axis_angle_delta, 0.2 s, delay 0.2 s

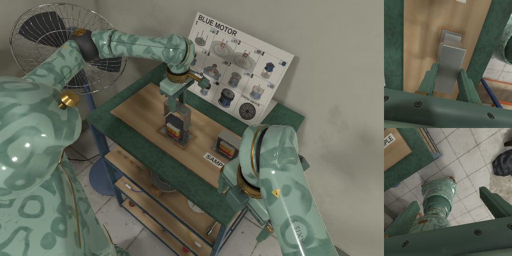R 399 -205 293, 0 0 -100, 0 -100 0, 110. L 514 212 167, 0 0 -100, -96 -28 0, 36. Camera 168 -316 823, 39 50 -77, 82 -57 5

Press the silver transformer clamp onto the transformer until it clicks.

right position: 0.0 0.0 0.0
left position: -0.1 0.1 -0.5; gripper: 0.0
